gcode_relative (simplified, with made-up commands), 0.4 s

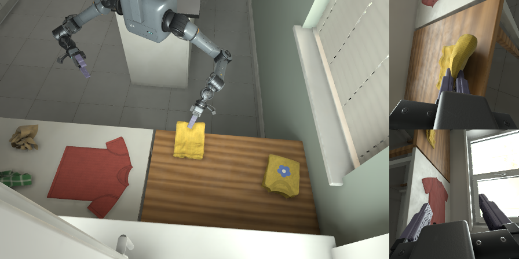R 525 -83 1057, 42 89 -21, 9 19 98, 93. L 458 546 871, 80 -7 -59, -58 -26 -77, 9. Base. Camera 1183 881 2093, -49 -21 -84, -46 89 5

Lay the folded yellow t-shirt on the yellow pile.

T2 G91 G1 X19.0 Y8.3 Z31.8 A-3.3 B7.5 C-0.1 S4.7
